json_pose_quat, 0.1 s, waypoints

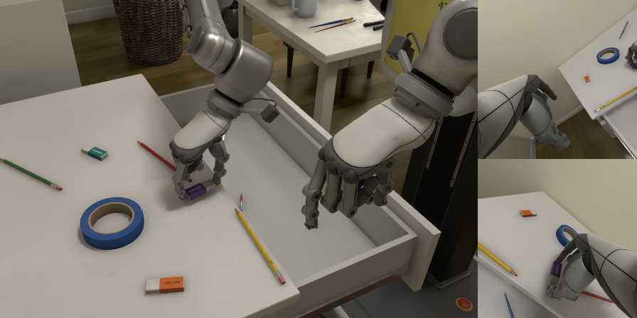R 653 39 188, -1 0 -100, 100 8 -1, 34, tips 13 17 134, 17 86 136, 7 47 69, -11 45 61. L 578 346 363, 0 0 -100, -100 0 0, 55, tips 11 -2 134, 16 -100 135, 6 -47 81, -11 -44 71. Camera 888 682 777, -35 -71 -61, -90 44 0
{"right": {"position": [0.653, 0.039, 0.188], "rotation": [0.003, -0.679, -0.734, 0.002], "gripper": 0.034, "thumb": [0.013, 0.017, 0.134], "index": [0.017, 0.086, 0.136], "middle": [0.007, 0.047, 0.069], "ring": [-0.011, 0.045, 0.061]}, "left": {"position": [0.578, 0.346, 0.363], "rotation": [0.002, 0.707, -0.707, 0.000], "gripper": 0.055, "thumb": [0.011, -0.002, 0.134], "index": [0.016, -0.100, 0.135], "middle": [0.006, -0.047, 0.081], "ring": [-0.011, -0.044, 0.071]}}

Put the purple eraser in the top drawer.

{"right": {"position": [0.650, 0.038, 0.204], "gripper": 0.019, "thumb": [0.013, 0.030, 0.132], "index": [0.018, 0.071, 0.134], "middle": [0.007, 0.048, 0.067], "ring": [-0.011, 0.047, 0.060]}, "left": {"rotation": [0.001, 0.707, -0.707, 0.000], "thumb": [0.010, -0.001, 0.134]}}
